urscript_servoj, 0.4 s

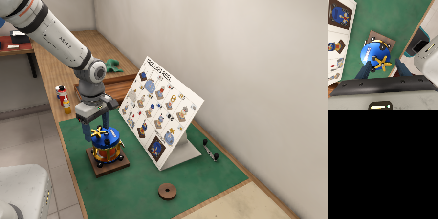R joints -45 10 130 0 40 91, 322 264 946, 0 0 -100, -71 -70 0, 70. Torso joints 471. Base. Camera 365 -365 1450, 23 80 -55, 97 -23 7
servoj([-0.7877, 0.1715, 2.2734, 0.0025, 0.6980, 1.5803])
rq_move(93)
set_torso([0.471])
set_base([0.000, 0.000, 0.0000])

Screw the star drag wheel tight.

servoj([-0.7892, 0.1747, 2.2681, -0.0006, 0.7002, 0.6736])
